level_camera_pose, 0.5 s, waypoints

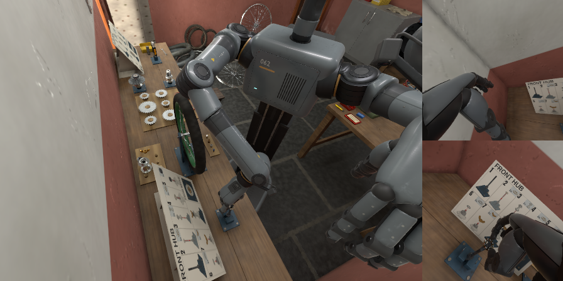R 106 734 257, 0 100 -1, -86 0 -51, 10, tips 17 27 108, 25 63 109, 6 45 63, -14 43 57. L 211 251 94, 0 100 0, 56 0 83, 96, tips 17 13 122, 29 -106 123, 6 -107 125, -18 -107 121. Base. Camera 892, 4 79 62, 100 -5 0
R527684314500600499414500449010t500500500i500500500m500500500r500500500 L553563274500600500556500583096t500500500i500500500m500500500r500500500 B500500500

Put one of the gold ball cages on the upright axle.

R526694314509598484414499449000t501507497i499494497m500500501
